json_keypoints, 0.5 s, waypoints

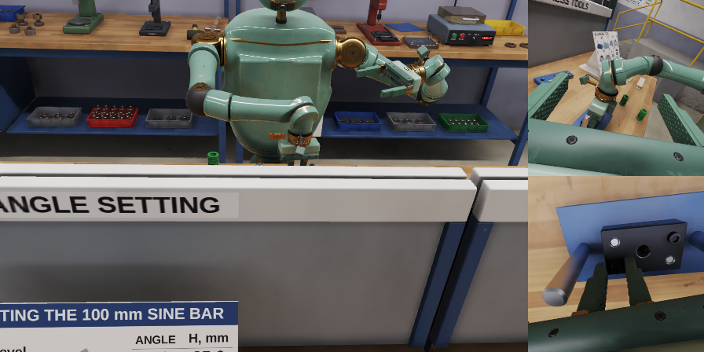R 478 22 76, 1 0 -100, 10 -99 1, 22. L 423 225 351, 32 -94 -7, -93 -33 13, 110. Base. Camera 1631 -187 806, -84 8 -53, 7 100 4
{"right": {"points": [477.4, 23.0, 196.2, 475.9, 43.6, 76.1, 480.3, 1.4, 76.3]}, "left": {"points": [384.3, 337.8, 359.0, 362.4, 203.1, 359.1, 483.8, 246.0, 341.9]}, "base": [0.0, 0.0, 0.000]}

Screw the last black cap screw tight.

{"right": {"points": [478.7, 23.1, 196.3, 459.0, 29.8, 76.3, 499.3, 16.5, 76.4]}, "left": {"points": [384.2, 337.9, 359.0, 362.3, 203.2, 359.1, 483.8, 246.1, 341.9]}}
